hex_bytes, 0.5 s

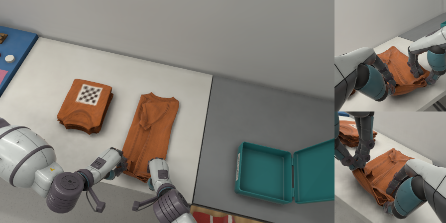R 7 963 240, -19 97 12, 3 -12 99, 20, tips 21 36 153, 30 77 155, 6 77 154. L -104 906 250, 28 95 11, -37 21 -90, 0, tips 21 -51 152, 30 -64 153, 6 -66 154. Base. Camera 986, 6 88 47, 100 -7 0

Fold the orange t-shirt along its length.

8048137FA7DD814800F328018568018007BD8018007BD801800800800800800800FEE800800800800800800800800800800800800
